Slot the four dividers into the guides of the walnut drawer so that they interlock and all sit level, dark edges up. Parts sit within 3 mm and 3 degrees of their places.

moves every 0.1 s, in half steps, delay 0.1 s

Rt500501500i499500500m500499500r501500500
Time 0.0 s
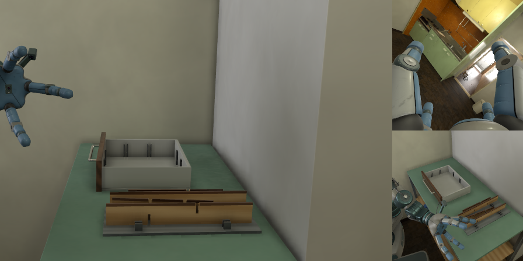C511 R413537507558507419419503442161t500407658i593500658m500593658r407500658e342493611

R506502502500498504500t500512500i488500500m500488500r512500500
R516508507502496508500
R531514514501492514500t500511499i489500499m500489499r511500499
R545520521503488520500t500510499i490500499m500490499r510500499
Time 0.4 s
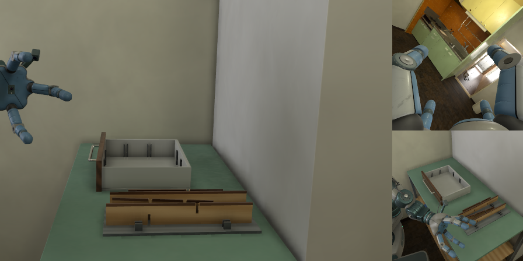C511 R415538508559509420419501441149t500416658i585500658m500585658r416500658e342493611

R553524525502484526500t500511500i489500500m500489500r511500500
R556526527502482528500t500513500i488500500m500488500r512500500
R557524525502484526500t500513500i488500500m500488500r512500500
R553524523503486524500t500512500i488500500m500488500r512500500
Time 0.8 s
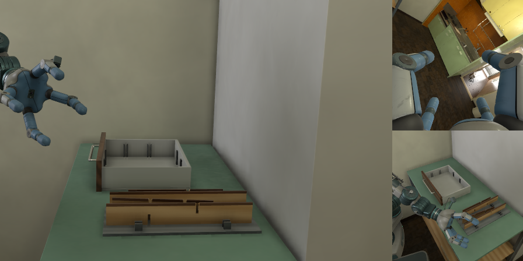C511 R427544514565523428429486431120t500432657i571500658m500571658r429500658e344494610

R541520519503488520500t500512500i488500500m500488500r512500500
R525512512503492512500t500512500i488500500m500488500r512500500
R514504507502494506500t500512500i488500500m500488500r512500500
Rt500512500i488500500m500488500r512500500
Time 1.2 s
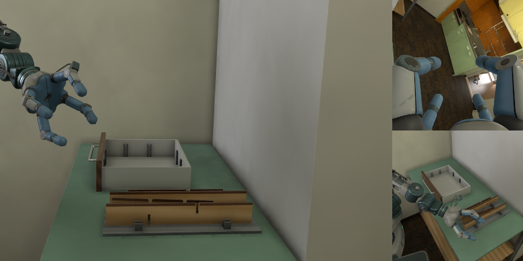C511 R435548518567533433436479426091t500447657i557500658m500557658r443500658e347494608

Rt500512500i488500500m500488500r512500500
Rt500512500i488500500m500488500r512500500
Rt500512500i488500500m500488500r512500500
Rt500512500i487500500m500487500r513500500
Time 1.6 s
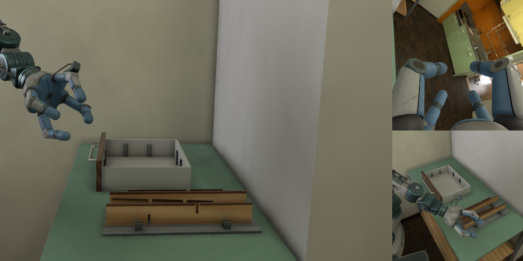C511 R435548518567533434437479425063t500462657i543500658m500543658r457500658e347494608

Rt500512500i487500500m500487500r513500500
Rt500505500i487500500m500487500r513500500
R504502502500498502500t500505500i494500500m500494500r506500500
R511506509500496506500t500503500i494500500m500494500r506500500
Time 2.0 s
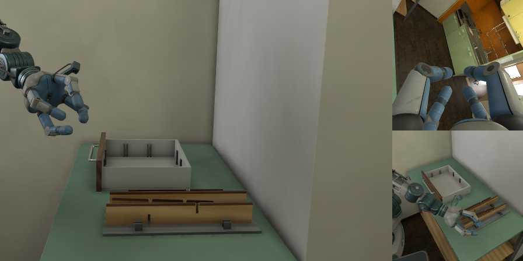C511 R435548518567533434437479425036t500473658i528500658m500528658r472500658e347494608

R519508513499494510500t500504499i496500498m500496498r504500498
R525510520501492514500t500508497i488500495m500488495r512500495
R527514524501490516500t500501500i498500500m500498500r502500500
R530514528501486518500t500498501i501500501m500501501r499500501
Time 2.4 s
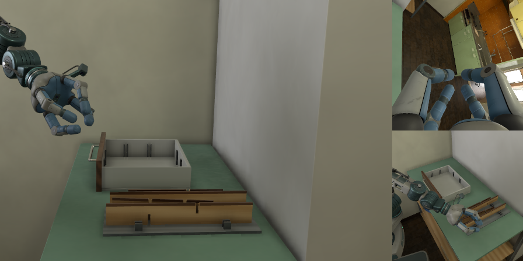C511 R439549521567538437442474423026t500478657i523500656m500523656r477500656e348494607

R534518532501484522500
R534518534500480526500e513492487
R530520536500478528500e509490483
R526522534500478528500e503496478
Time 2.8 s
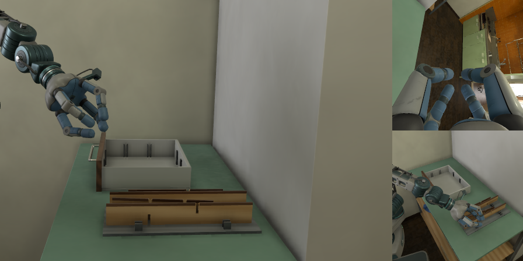C511 R447554529567551446459465416028t500476657i523500657m500523657r477500657e351494606

R520522539498476528500e501498476
R514522541498472530500e500498474
R506522534500472530500e498500472
R498520534500472530500e494500468
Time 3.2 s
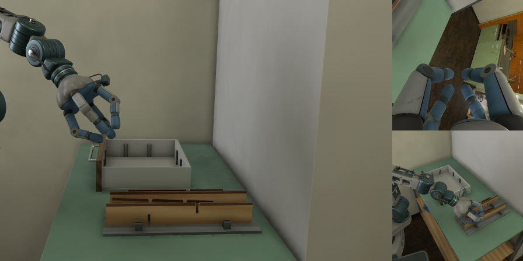C511 R451559538563565458484457411029t500476657i524500657m500524657r476500657e351493601

R492518534498472530500e490502465
R484516531498470530500e486502463
R478516527500472528500e484502461
R472512524500474526500e482502461
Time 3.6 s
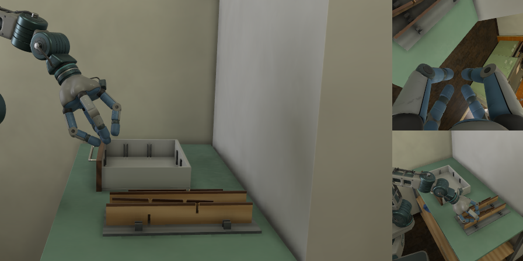C511 R448563544556576468509456411029t500476657i524500657m500524657r476500657e349493594

R471512520501474524500e480502463
R469510518501476520500e480502465
R469508514501478518500e482502469
R469506512499482516500e484504473
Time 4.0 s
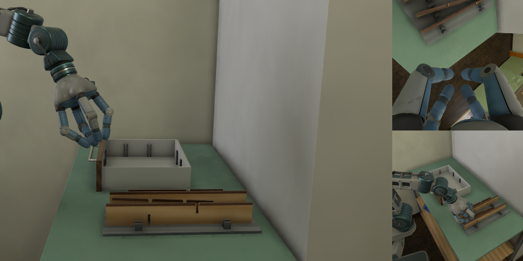C511 R441566550546586479536460416029t500476657i524500657m500524657r476500657e345494586

R473506508499484514500e485504475
R480502507499488512500e489502479
R484502503502492508500e495500486
R492502504502496504500e496500492
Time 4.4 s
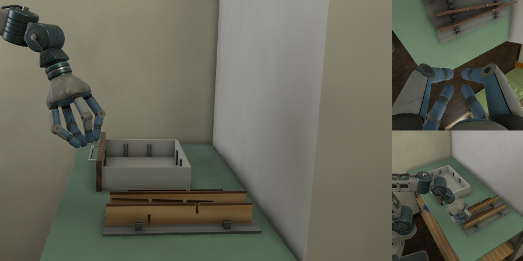C511 R436567551540590482548463421029t500476657i524500657m500524657r476500657e341494581

R496500502500498502500
hold
hold
hold
hold
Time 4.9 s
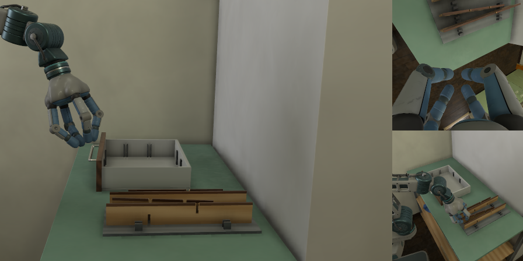C511 R434567552539591483550464422029t500476657i524500657m500524657r476500657e341494580

B500500508
B500500522
B500500539
R500500504 B500500552
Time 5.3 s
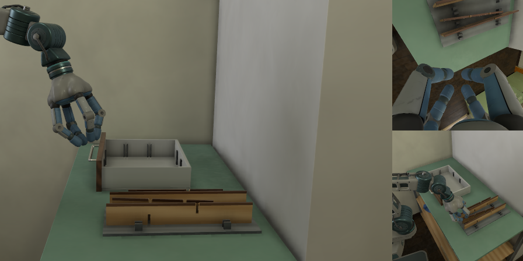C511 R436567557540591485554464424029t500476657i524500657m500524657r476500657e341494581

B500500561
R502500502 B500500566
B500500566
R500500500 B500500562
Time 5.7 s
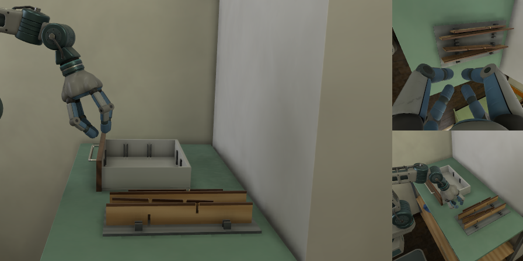C511 R439567585542591493567464435029t500476657i524500657m500524657r476500657e341494589

B500500554
B500500543
R501500498 B500500528
B501500511
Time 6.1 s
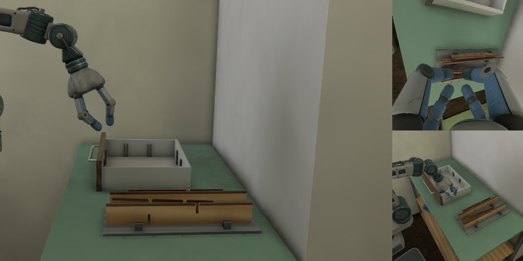C511 R437567607542591499576464447029t500476657i524500657m500524657r476500657e339494596

R500500496 B508500496
B521500484
B536499474
R506504501 B547498467
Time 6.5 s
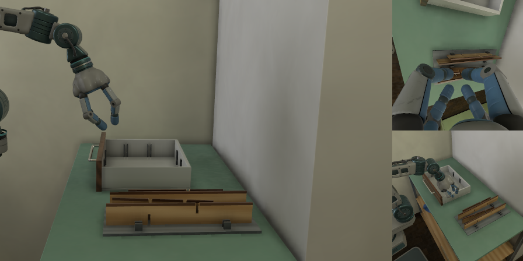C511 R443567606543590499575464445029t500476657i524500657m500524657r476500657e343494598

R505502498 B552498465
B552498467
B547499471
B536499478
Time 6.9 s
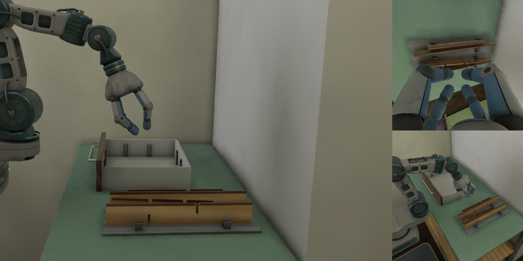C511 R467567595542591494569464437029t500476657i524500657m500524657r476500657e366494598

B521500486
R493496502
hold
R498498501
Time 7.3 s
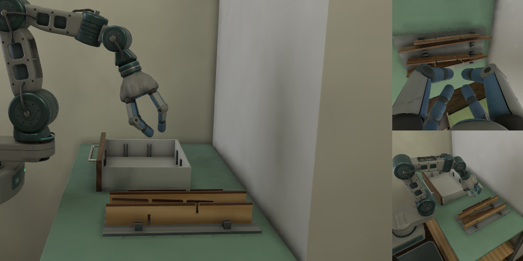C511 R474567592542591493567464435029t500476657i524500657m500524657r476500657e377494598

hold
hold
hold
hold
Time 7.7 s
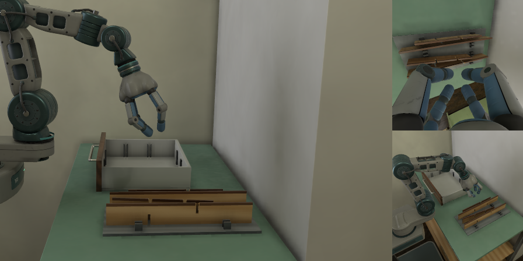C511 R474567592542591493567464435029t500476657i524500657m500524657r476500657e377494598

hold
R497516495499500504500t500502500i499500500m500499500r501500500
R493534489498502512500t500507497i491500496m500491496r509500496
R492548485498504522500t500503499i496500499m500496499r504500499
R494554486497504530500t500508497i488500495m500488495r512500495
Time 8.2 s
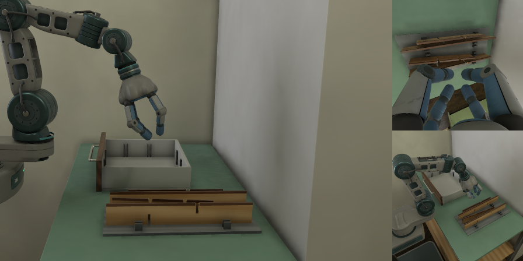C511 R473571591538592492568466435025t500478657i522500657m500522657r478500657e379494598

R494558486496506534500t500499501i501500501m500501501r499500501
R492558485495506536500t500504498i494500497m500494497r506500497
R492558485495506536500t500496502i506500503m500506503r494500503
R494560486494506534500m500505503
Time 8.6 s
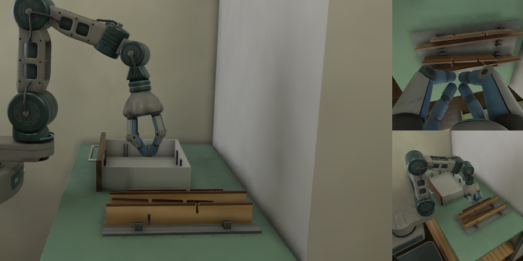C511 R471583588514598488572482433015t500482656i516500654m500516654r484500654e395493598

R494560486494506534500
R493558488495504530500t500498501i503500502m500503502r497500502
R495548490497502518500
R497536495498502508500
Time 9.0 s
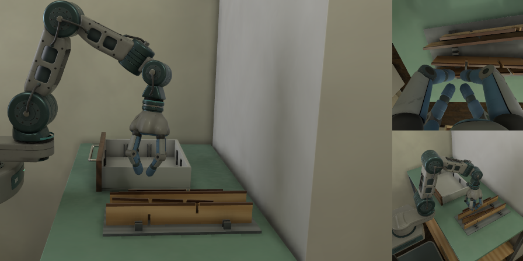C511 R469595585491598485572496430022t500480657i520500657m500520657r480500657e414498599

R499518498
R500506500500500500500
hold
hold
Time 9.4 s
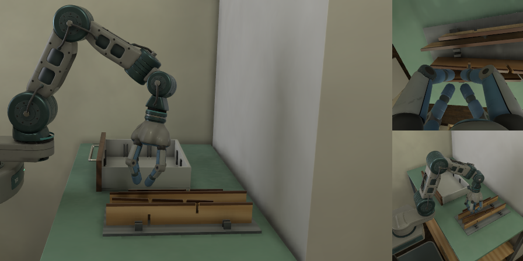C511 R469601584484597484571500430023t500479657i521500658m500521658r479500658e419499599

hold
hold
R511510503t500499500i501500500m500502500r499500500
R523522507
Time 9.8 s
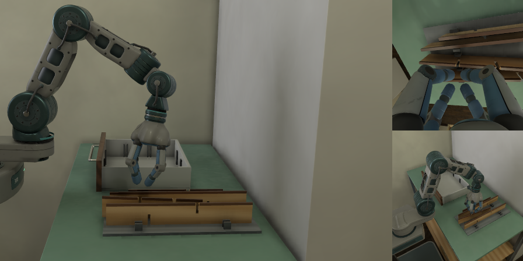C511 R469601584485597484571500430023t500479657i521500658m500521658r479500658e419499599

R526536510500502500500t500499500
R521544508i501500500r499500500
R511546503
R504542501
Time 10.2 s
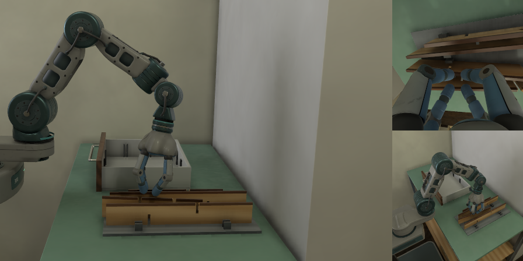C511 R474610585484597484570500429026t500478657i522500658m500523658r478500658e426503599

R500534500
R500524500
R500514500
hold
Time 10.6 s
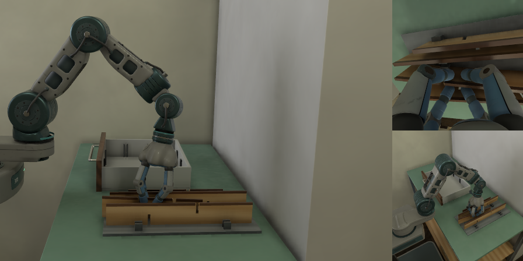C511 R474616586484597484570500429026t500478657i522500658m500523658r478500658e430506599

hold
hold
Rt500505500i495500500m500495500r505500500
hold
Rt500505500i495500500m500495500r505500500
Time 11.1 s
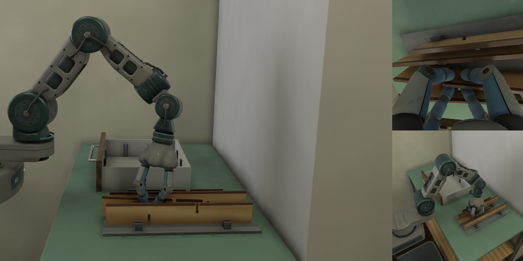C511 R474617586484597484571500429022t500480657i521500658m500521658r479500658e430506599

Rt500505500i495500500m500495500r505500500
Rt500505500i495500500m500495500r505500500
Rt500505500i494500500m500495500r501500500
Rt500504498i493500497m500493497r507500497
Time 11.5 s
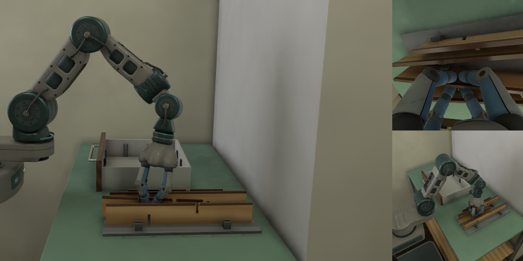C511 R474616586484597484571500429013t500485658i516500658m500516658r483500658e430506599

Rt500511493i482500489m500481489r519500489
Rt500518488i472500480m500471480r531500480
Rt500520487i470500478m500469478r532500478
R500490500t500519488i471500479m500471479r530500479
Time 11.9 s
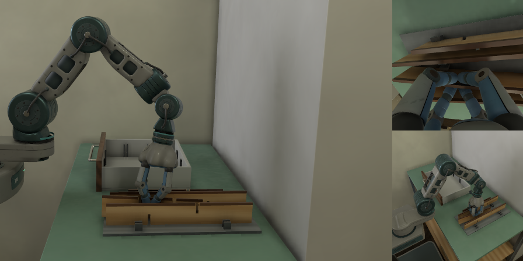C511 R474617586484597484571500429007t500487656i513500657m500513657r486500657e430506599

R500472500i472500480
R500450500t500518489
R500434500
R499418502
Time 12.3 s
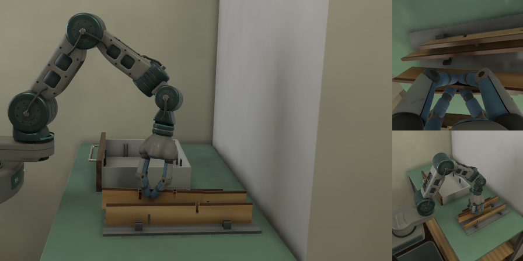C511 R474611586485598484571500429007t500488656i513500657m500513657r486500657e427504599

R498404506500498500500
R496406528500486500500
R493422558501470502500
R491448579499456502500
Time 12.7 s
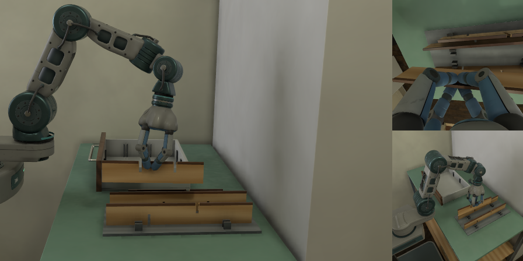C511 R473589589487598484575499434007t500488656i513500657m500513657r486500657e418499601

R488474582496446501500
R487490580492442498500
R487498578493442496500
R490502576491442495500
